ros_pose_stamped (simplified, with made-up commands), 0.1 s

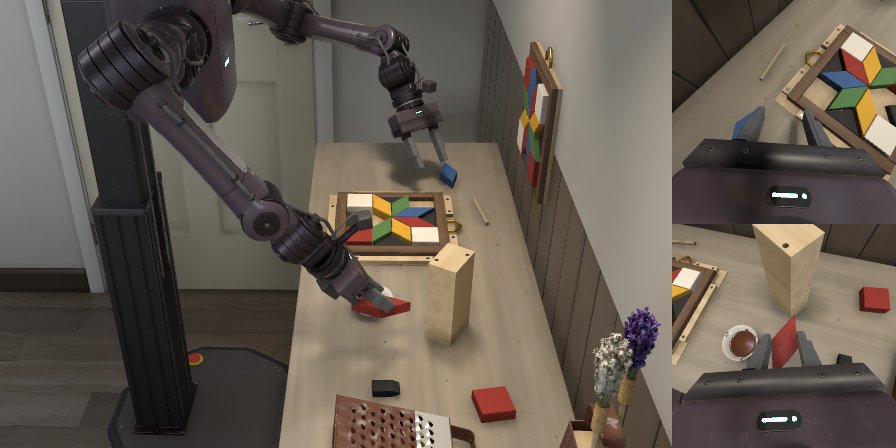R 436 -416 97, 62 26 -74, 39 -92 0, 37. L 545 111 74, 37 -52 -77, -82 -58 0, 55. Base. Camera 432 -1502 939, -5 84 -54, 100 5 -2
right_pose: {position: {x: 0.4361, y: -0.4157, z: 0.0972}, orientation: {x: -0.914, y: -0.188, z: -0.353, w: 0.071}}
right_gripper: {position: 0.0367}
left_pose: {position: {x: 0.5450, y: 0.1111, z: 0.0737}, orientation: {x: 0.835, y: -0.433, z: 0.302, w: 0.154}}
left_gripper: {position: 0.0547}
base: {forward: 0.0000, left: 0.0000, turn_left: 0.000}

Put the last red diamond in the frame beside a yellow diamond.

right_pose: {position: {x: 0.4084, y: -0.3728, z: 0.0970}, orientation: {x: -0.918, y: -0.166, z: -0.354, w: 0.063}}
right_gripper: {position: 0.0269}
left_pose: {position: {x: 0.5755, y: 0.1445, z: 0.0687}, orientation: {x: 0.828, y: -0.457, z: 0.285, w: 0.156}}
base: {forward: 0.0000, left: 0.0001, turn_left: 0.000}
